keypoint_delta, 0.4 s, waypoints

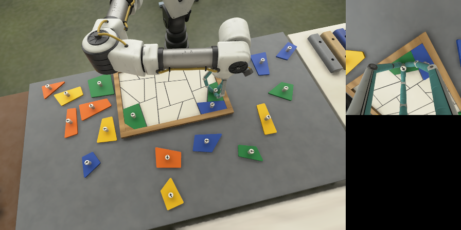R 153 671 383, 0 100 0, -78 0 -63, 10, tips 0 -11 199, 10 6 199, -10 6 199. Base. Camera 700, -3 92 38, 100 4 0

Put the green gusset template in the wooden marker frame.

R501501499506500506493500495t500494500i505503500m494503501 B500500500
